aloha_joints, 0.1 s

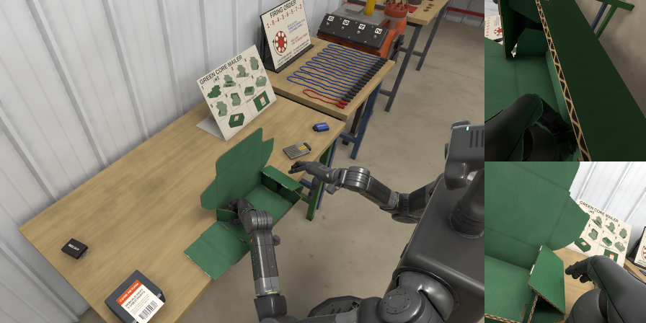R joints 18 21 -26 134 -9 -84 50, 468 -149 887, 43 15 -89, 89 -26 38, 96, tips 15 -12 123, 21 104 125, 4 106 125, -13 107 122, -28 104 102. L joints 45 22 -44 95 28 -62 -42, 597 92 820, 62 28 -74, -31 95 10, 0, tips 15 -37 124, 20 -50 125, 5 -48 124, -12 -44 120, -27 -48 109. Torso joints 248. Base. Camera 152 605 1796, 43 -56 -71, -79 -61 0
[0.781, 0.392, -0.763, 1.664, 0.495, -1.080, -0.726, 0.00, 0.015, -0.037, 0.124, 0.020, -0.050, 0.125, 0.005, -0.048, 0.124, -0.012, -0.044, 0.120, -0.027, -0.048, 0.109, 0.308, 0.361, -0.455, 2.338, -0.148, -1.466, 0.879, 1.00, 0.015, -0.012, 0.123, 0.021, 0.104, 0.125, 0.004, 0.106, 0.125, -0.013, 0.107, 0.122, -0.028, 0.104, 0.102, 0.248, 0.000, 0.000, 0.000]

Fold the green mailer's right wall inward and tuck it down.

[0.771, 0.388, -0.772, 1.650, 0.501, -1.075, -0.727, 0.00, 0.021, -0.077, 0.101, 0.018, -0.026, 0.113, 0.005, -0.040, 0.119, -0.011, -0.042, 0.119, -0.027, -0.048, 0.108, 0.310, 0.361, -0.454, 2.334, -0.147, -1.465, 0.878, 1.00, 0.016, -0.012, 0.123, 0.021, 0.107, 0.124, 0.004, 0.106, 0.125, -0.013, 0.107, 0.122, -0.028, 0.105, 0.102, 0.247, 0.000, 0.000, 0.000]
